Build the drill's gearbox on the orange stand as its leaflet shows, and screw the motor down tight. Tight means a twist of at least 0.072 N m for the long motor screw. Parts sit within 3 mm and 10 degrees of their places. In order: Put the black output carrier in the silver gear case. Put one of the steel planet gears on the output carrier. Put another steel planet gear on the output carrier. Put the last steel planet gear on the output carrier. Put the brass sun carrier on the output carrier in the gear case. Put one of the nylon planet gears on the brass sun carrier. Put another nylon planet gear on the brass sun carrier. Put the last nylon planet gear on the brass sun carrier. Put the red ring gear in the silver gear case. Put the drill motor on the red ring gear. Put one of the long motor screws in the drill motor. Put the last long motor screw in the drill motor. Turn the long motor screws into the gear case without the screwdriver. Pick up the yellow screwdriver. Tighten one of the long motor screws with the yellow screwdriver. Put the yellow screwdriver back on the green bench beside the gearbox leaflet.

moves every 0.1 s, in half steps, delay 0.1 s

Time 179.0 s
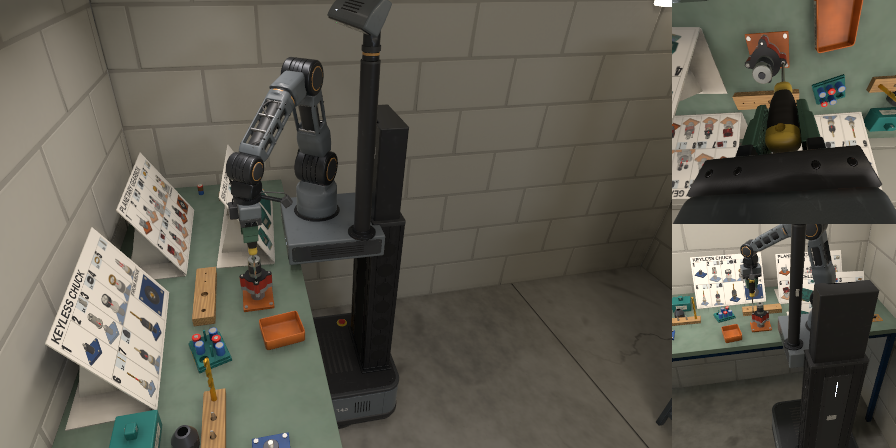C532 R445670497496600499530500405032e477582567

R500506500500540500500
R500506502500540500500
R500506502500540500500
R500506500500540500500
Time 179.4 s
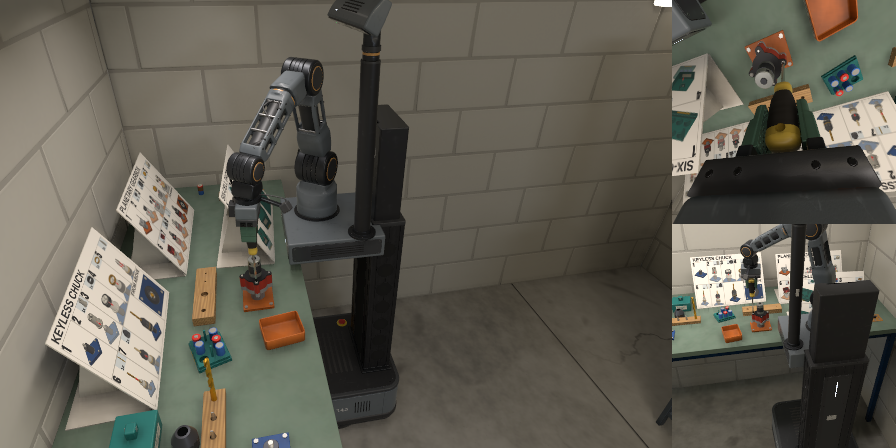C532 R445670497496600500502500400032e477582567

R500506500500540500500
R500506500500540500500
R500506500500536500500
R500506500500526500500
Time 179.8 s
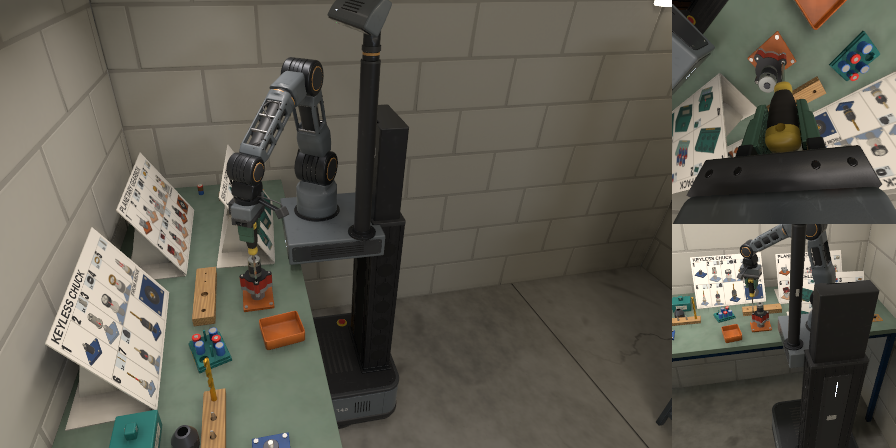C532 R445670498496600501474500403032e477582567

R500506500500518500500
R500506500498514500500
R500506500498514500500
R498504500500514500500
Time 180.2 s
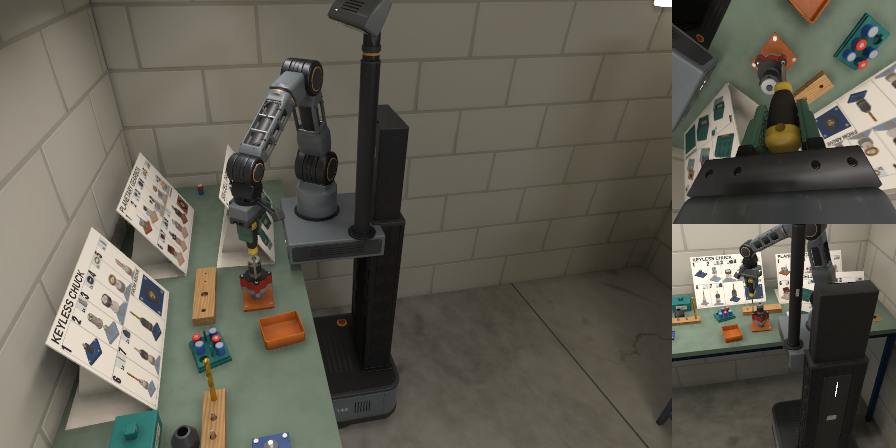C532 R445670498496600502461500408032e477582567

R498506500500514498500
R500506500500516500500
R500506500498516500500
R500506500500514500500
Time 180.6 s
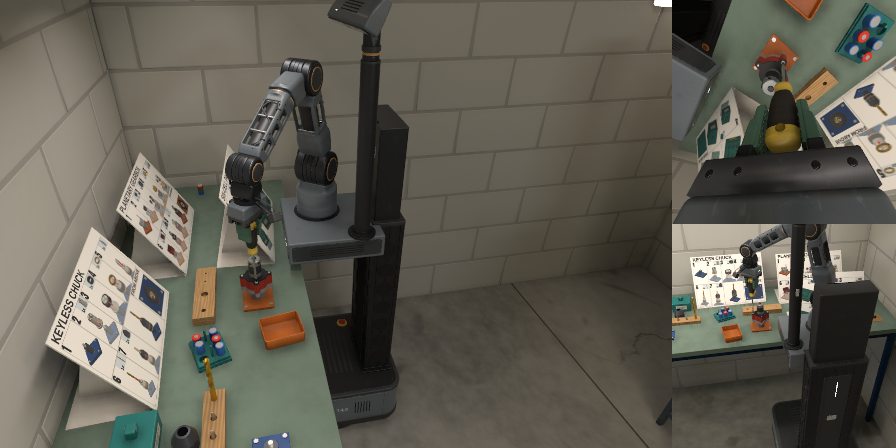C532 R445670498496600502452500412032e477582566

R500500498500496500500
hold
R500500500
hold
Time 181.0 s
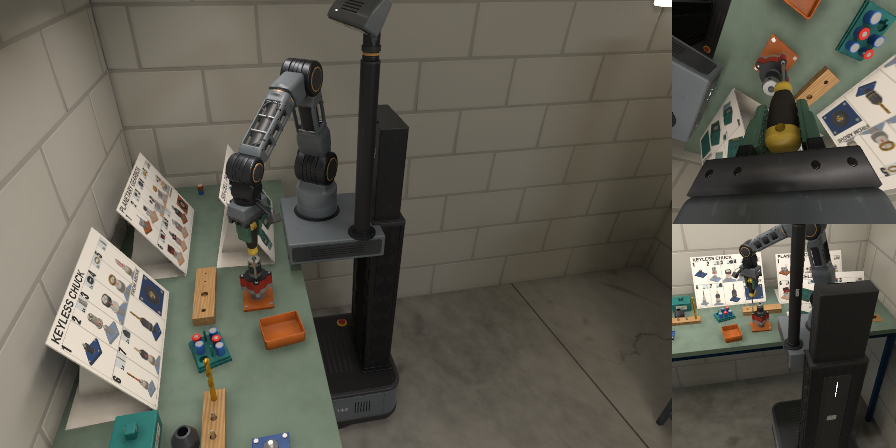C532 R445670498496600503451500413032e477582566

hold
R500478500
R500456500
R500444502
